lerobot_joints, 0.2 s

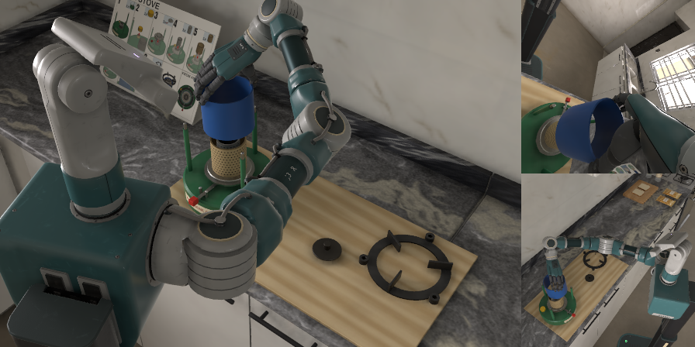R joints 83 15 -60 49 106 -97 -103, 636 7 334, 22 22 -95, -70 71 0, 96, tips 15 -14 121, 21 116 118, 5 116 120, -12 112 119, -28 108 100. Torso joints 889. Base. Camera -463 -373 1150, 71 20 -68, 26 -96 0
{"j1.pos": 82.7, "j2.pos": 14.8, "j3.pos": -60.2, "j4.pos": 49.5, "j5.pos": 106.3, "j6.pos": -97.3, "j7.pos": -102.9, "grip.pos": 100, "thumb_x.pos": 15.1, "thumb_y.pos": -14.3, "thumb_z.pos": 121.0, "index_x.pos": 21.4, "index_y.pos": 115.7, "index_z.pos": 118.1, "middle_x.pos": 4.5, "middle_y.pos": 116.2, "middle_z.pos": 119.7, "ring_x.pos": -11.9, "ring_y.pos": 112.3, "ring_z.pos": 119.1, "little_x.pos": -28.4, "little_y.pos": 107.6, "little_z.pos": 100.0, "t1.pos": 889.0, "forward.pos": 0.0, "left.pos": 0.0, "turn_left.pos": 0.0}

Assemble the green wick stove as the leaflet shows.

{"j1.pos": 80.9, "j2.pos": 12.9, "j3.pos": -60.6, "j4.pos": 46.8, "j5.pos": 104.6, "j6.pos": -95.3, "j7.pos": -105.6, "grip.pos": 100, "thumb_x.pos": 11.7, "thumb_y.pos": 13.4, "thumb_z.pos": 124.0, "index_x.pos": 20.1, "index_y.pos": 96.8, "index_z.pos": 123.9, "middle_x.pos": 4.9, "middle_y.pos": 105.9, "middle_z.pos": 121.8, "ring_x.pos": -10.0, "ring_y.pos": 101.1, "ring_z.pos": 122.1, "little_x.pos": -28.4, "little_y.pos": 107.6, "little_z.pos": 100.0, "t1.pos": 889.0, "forward.pos": 0.0, "left.pos": 0.0, "turn_left.pos": 0.0}
